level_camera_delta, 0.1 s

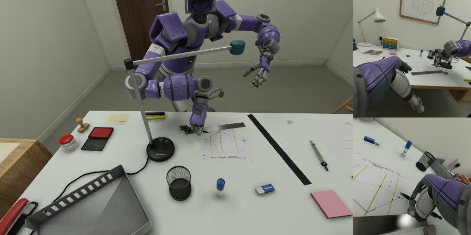R 64 570 530, 0 100 0, -36 0 -93, 0, tips 17 35 106, 19 54 108, 7 44 65, -10 42 58. L 359 462 805, -70 70 -17, -9 15 99, 96, tips 15 12 123, 21 -106 124, 4 -106 125, -13 -107 122. Camera 602, -6 66 75, 100 8 0

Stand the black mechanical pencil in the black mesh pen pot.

R500494500500500500501t501504498i501496498m500500500r500500500 L500500500
